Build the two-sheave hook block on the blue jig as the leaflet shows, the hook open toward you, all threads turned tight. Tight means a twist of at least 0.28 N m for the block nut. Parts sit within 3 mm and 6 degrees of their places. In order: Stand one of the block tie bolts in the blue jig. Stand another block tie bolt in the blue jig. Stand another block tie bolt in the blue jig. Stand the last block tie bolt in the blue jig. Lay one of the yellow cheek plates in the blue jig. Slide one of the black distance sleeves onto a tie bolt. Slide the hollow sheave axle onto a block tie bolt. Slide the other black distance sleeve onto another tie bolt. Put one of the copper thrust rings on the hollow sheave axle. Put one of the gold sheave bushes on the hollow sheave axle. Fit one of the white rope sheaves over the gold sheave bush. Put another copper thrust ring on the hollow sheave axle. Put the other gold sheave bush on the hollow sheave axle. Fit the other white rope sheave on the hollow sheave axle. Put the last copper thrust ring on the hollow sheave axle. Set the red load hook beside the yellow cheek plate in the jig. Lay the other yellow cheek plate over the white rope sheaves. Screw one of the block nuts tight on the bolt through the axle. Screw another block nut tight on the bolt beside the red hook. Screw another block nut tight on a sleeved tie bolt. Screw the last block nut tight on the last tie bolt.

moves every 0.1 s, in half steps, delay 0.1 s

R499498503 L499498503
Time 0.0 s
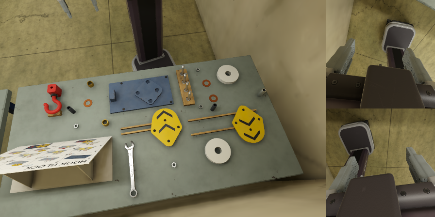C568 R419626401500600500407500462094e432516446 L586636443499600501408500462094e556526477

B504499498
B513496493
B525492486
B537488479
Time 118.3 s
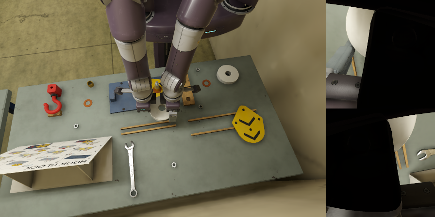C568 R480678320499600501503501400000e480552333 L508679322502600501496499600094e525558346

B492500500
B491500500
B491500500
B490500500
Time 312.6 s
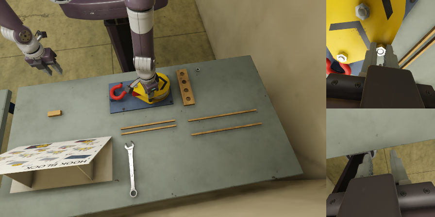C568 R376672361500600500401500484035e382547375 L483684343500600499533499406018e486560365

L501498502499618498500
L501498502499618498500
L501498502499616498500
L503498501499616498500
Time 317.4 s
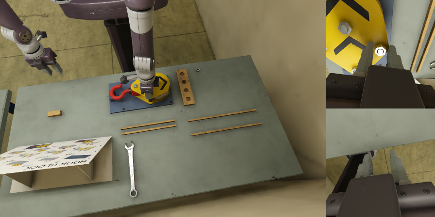C568 R376672361500600500401500484035e382547375 L483684343500600499521499402029e486561366

L501498502501384502500
L501500502501392502500
L501500502500432500500
L502498504500474500500
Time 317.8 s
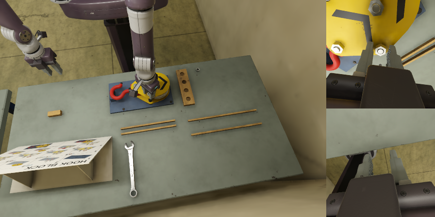C568 R376672361500600500401500484035e382547375 L483685343500600500578500438029e486561365

L502498504
hold
L501498502498502501471
L501498502498508501500
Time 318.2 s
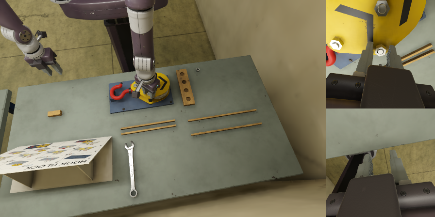C568 R376672361500600500401500484035e382547375 L483684343500600499581500441018e486561366

L501498502500520500500
L501498502499556498500
L501498502499594498500
L503498501499614498500
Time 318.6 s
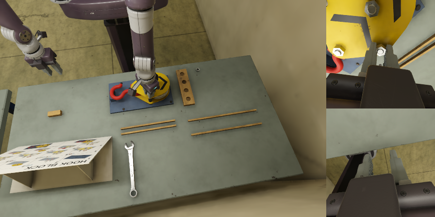C568 R376672361500600500401500484035e382547375 L483684343500600500552500415018e486561366

L503498501499618498500
L501498502499618498500
L501498502499616498500
L503498501497618499500
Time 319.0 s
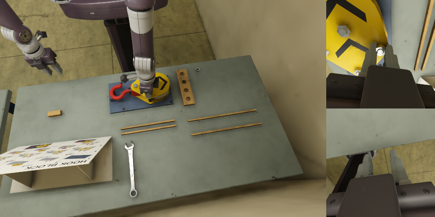C568 R376672361500600500401500484035e382547375 L483685343500600500480500402018e486561366

L503498501497618499500
L501498502499616498500
L501498502499618498500
L501498502499618498500
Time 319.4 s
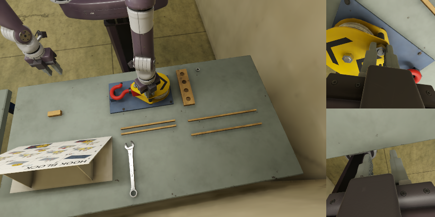C568 R376672361500600500401500484035e382547375 L483685343500600500408500461018e486561366

L503498501497618499500
L501498502497616499500
L501498502499616498500
L501498502499616498500
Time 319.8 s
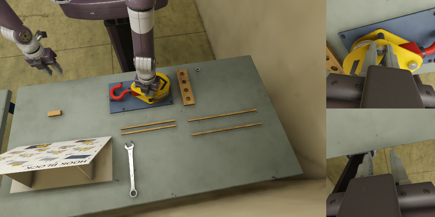C568 R376672361500600500401500484035e382547375 L483685343500600500411500545018e486561366

L501498502497616499500
L501498502497616499500
L501498502499616498500
L501498502499618498500
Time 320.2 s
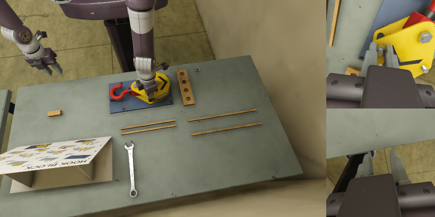C568 R376672361500600500401500484035e382547375 L483685343500600500465500594018e486561366

L501498502497618499500
L501498502497616499500
L501498502497618499500
Re501500502 L501498502497618499500e499498494
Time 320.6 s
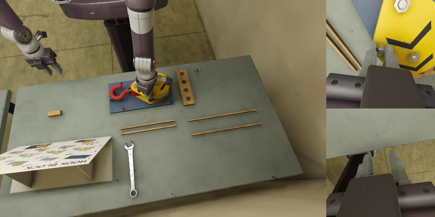C568 R376672361500600500401500484035e382547375 L483685343500600500549500587018e486561366

L501498502497610499500
L501498502497568499500
hold
L501498502498504501500
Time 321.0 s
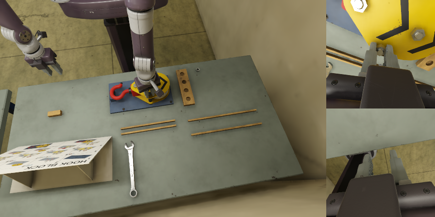C568 R376672361500600500401500484035e382547376 L483685343500600500591500542018e486561365

hold
hold
L501498502500494500511
L501498502500480500500
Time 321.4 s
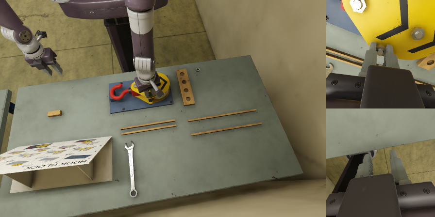C568 R376672361500600500401500484035e382547376 L483685343500600500591500541018e486561365

L501498502498442501500
L501498502498404501500
L501498502499388503500
L501500502501384502500
